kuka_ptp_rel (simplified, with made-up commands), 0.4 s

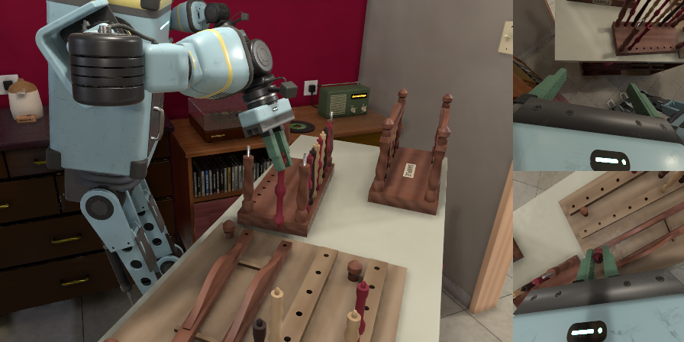R joints 125 78 -119 133 -114 87 -84, 376 -404 242, 32 -29 -90, -66 -75 1, 16. L joints 127 104 -109 137 96 -60 -7, 339 351 295, 49 -42 -77, -64 -77 0, 110. Torso joints 511. Base. Camera 265 -1178 585, 7 90 -42, 100 -7 2

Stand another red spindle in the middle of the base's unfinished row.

R: PTP_REL {A1 -3.32, A2 -19.15, A3 3.56, A4 1.30, A5 5.25, A6 2.95, A7 21.06}
R: GRIP(0.0)
L: PTP_REL {A1 -0.08, A2 -0.01, A3 -0.12, A4 -0.04, A5 -0.04, A6 0.06, A7 -0.04}
